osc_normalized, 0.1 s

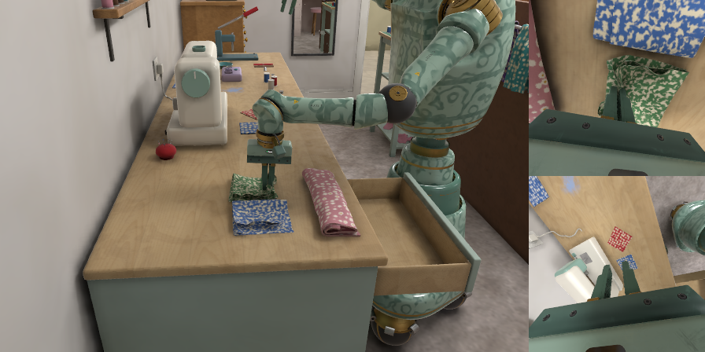R 464 -320 512, 26 -2 -97, -94 24 -26, 20. L 584 326 147, 4 0 -100, 100 -6 4, 3. Base. Camera 664 1324 686, -6 -89 -46, -100 7 0

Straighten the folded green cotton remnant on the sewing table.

[0.000, 0.000, 0.000, 0.000, 0.000, 0.000, 0.64, 0.000, 0.000, 0.000, 0.000, 0.000, 0.000, 0.94, 0.000, 0.000, 0.000]
